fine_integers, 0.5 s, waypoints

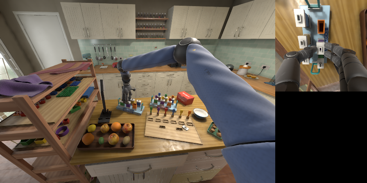R 884 18 115, 1 -1 -100, -88 48 -1, 21, tips 0 -24 176, 15 19 178, -15 21 178. Base. Head -5 30. Camera 149 -11 641, 86 -8 -50, -9 -100 0
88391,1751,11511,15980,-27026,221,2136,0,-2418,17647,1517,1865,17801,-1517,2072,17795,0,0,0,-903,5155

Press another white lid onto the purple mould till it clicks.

88370,1711,11095,15979,-27029,222,653,0,-1933,17449,1517,1581,17696,-1517,1734,17655,-3,-6,-7,-878,5155
